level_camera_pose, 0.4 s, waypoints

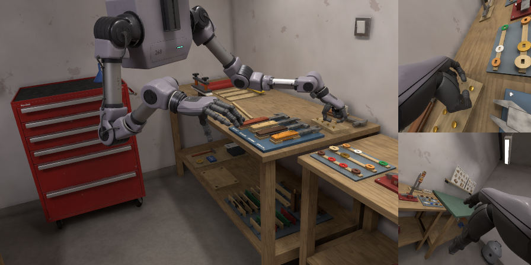R 43 330 855, 53 83 -19, 73 -56 -40, 96, tips 15 -12 123, 26 105 124, 5 106 125, -16 106 122, -40 102 103. L 579 560 1422, 0 100 0, -93 0 37, 10, tips 15 -29 108, 22 -64 109, 5 -43 74, -11 -40 66, -27 -38 59. Base. Camera 606, -3 36 93, 100 8 0
R511583464553583481573444460096t500500500i500500500m500500500r500500500l500500500 L645640605500600500407500537010t500500500i500500500m500500500r500500500l500500500 B500500500

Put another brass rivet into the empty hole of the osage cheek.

L645647604500600500407500537010t500501500
